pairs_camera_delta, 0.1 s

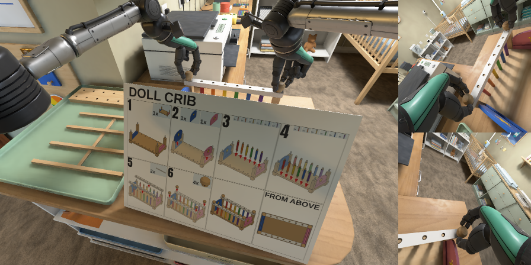R 241 -143 545, 4 72 70, 78 -46 43, 28, tips 15 25 125, 24 68 124, 6 68 125, -10 41 60, -22 40 54. L -36 -200 613, 3 69 72, -75 50 -44, 26, tips 16 -26 124, 24 -67 125, 6 -66 126, -10 -43 56, -22 -42 51. Base. Head 11 34. Camera 455, -4 -70 -71

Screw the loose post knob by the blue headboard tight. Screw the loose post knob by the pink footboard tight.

R: position x=+1 y=-1 z=+0 rotation rx=-0.6 ry=-17.4 rz=-17.1 grip=+6 thumb thumb_x=+0 thumb_y=-3 thumb_z=+0 index index_x=+0 index_y=+1 index_z=+0 middle middle_x=+0 middle_y=+3 middle_z=+0 ring ring_x=+0 ring_y=+0 ring_z=+2 little little_x=+1 little_y=+0 little_z=+1 | L: position x=+2 y=-1 z=-1 rotation rx=-1.0 ry=-15.8 rz=-17.5 grip=+6 thumb thumb_x=+1 thumb_y=+2 thumb_z=+0 index index_x=+0 index_y=-3 index_z=+0 middle middle_x=+0 middle_y=-4 middle_z=+0 ring ring_x=+0 ring_y=+0 ring_z=+1 little little_x=+1 little_y=+1 little_z=+1 | base forward=+0 left=+0 turn_left=+0.0
